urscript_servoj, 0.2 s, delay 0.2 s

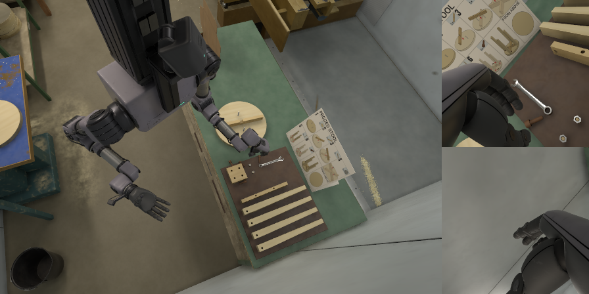R joints -50 15 135 0 25 -172, 310 -284 1418, 54 17 83, 81 18 -56, 96, tips 15 -12 123, 26 105 124, 5 106 125, -16 106 122, -40 102 103. L joints -12 2 99 -22 -69 55, 365 345 1032, -10 -9 -99, -64 -76 13, 29, tips 15 -25 125, 22 -69 125, 5 -69 125, -13 -69 122, -33 -70 109. Torso joints 781. Base. Camera 581 -251 2409, -26 31 -92, 68 73 5
servoj([-0.8706, 0.2636, 2.3514, -0.0017, 0.4421, -3.0049]) # right
rq_move(0) # right
set_thumb([0.015, -0.012, 0.123]) # right
set_index([0.026, 0.105, 0.124]) # right
set_middle([0.005, 0.106, 0.125]) # right
set_ring([-0.016, 0.106, 0.122]) # right
set_little([-0.040, 0.102, 0.103]) # right
servoj([-0.2084, 0.0375, 1.7222, -0.3902, -1.2119, 0.9545]) # left
rq_move(179) # left
set_thumb([0.015, -0.025, 0.125]) # left
set_index([0.022, -0.069, 0.125]) # left
set_middle([0.005, -0.069, 0.125]) # left
set_ring([-0.013, -0.069, 0.122]) # left
set_little([-0.033, -0.070, 0.109]) # left
set_torso([0.781])
set_base([0.000, 0.000, 0.0000])

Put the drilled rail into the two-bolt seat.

servoj([-0.8701, 0.2650, 2.3516, -0.0003, 0.4415, -3.0061]) # right
servoj([-0.0586, 0.0501, 1.6753, -0.1161, -1.0994, 0.4041]) # left
rq_move(178) # left
set_index([0.023, -0.069, 0.125]) # left
set_base([0.000, 0.000, -0.0001])
